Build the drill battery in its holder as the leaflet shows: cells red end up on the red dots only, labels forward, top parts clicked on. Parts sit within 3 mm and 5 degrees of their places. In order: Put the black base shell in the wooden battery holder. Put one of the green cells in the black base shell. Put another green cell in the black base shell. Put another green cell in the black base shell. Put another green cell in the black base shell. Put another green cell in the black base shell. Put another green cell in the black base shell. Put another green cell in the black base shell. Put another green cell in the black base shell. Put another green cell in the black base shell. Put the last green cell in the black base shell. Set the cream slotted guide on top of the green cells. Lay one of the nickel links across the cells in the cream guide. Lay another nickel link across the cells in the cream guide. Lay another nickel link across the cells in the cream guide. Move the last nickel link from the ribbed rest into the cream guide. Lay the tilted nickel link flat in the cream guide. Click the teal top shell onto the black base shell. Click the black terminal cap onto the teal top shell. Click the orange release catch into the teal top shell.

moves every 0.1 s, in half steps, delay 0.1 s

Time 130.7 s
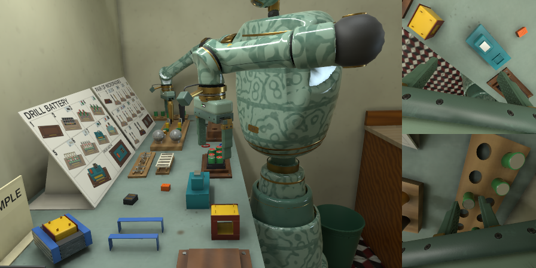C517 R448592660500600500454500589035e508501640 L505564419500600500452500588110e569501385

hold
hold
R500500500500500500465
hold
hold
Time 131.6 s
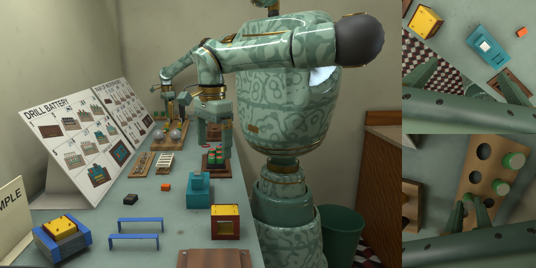C517 R448591660500600500454500589021e508501640 L505564419500600500452500588110e569501385

R501432498
R502414501
R502400501
R501394498
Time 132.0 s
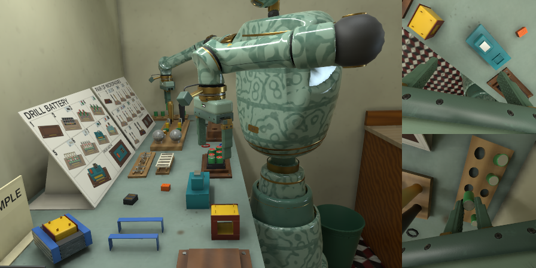C517 R448575660499600500454500589021e514498642 L505564419500600499452500588110e569501385

R502392492e519480502
R501394478e517482501
R503406455
R507422433
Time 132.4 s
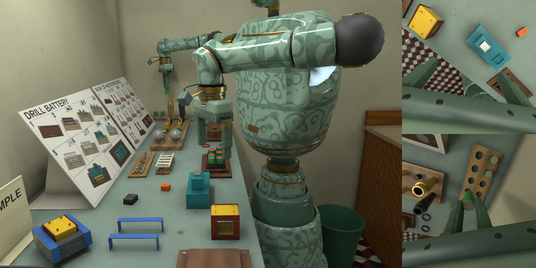C517 R448552656499600500454500589021e519493642 L505564419500600499452500588110e569501385

R509448411
R508470398
R509488392
R510496390e495492497
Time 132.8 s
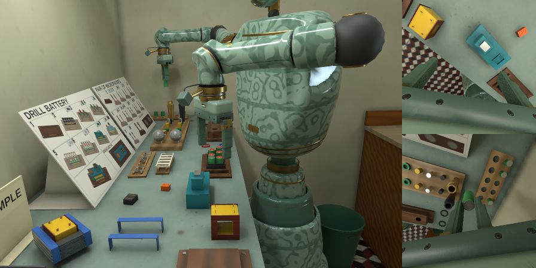C517 R450542636499600501454499589021e522487642 L505564419500600499452500588110e569501385

R511500388e484500497
R509500387
R509502387
R512502386
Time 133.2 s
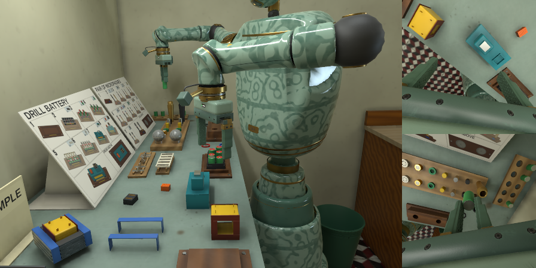C517 R452541612499600500454499589021e519485641 L505564419500600499452500588110e568501385

R511500388e448512489
R511500388e438524486
R511502388e427538481
R511502388e415556473
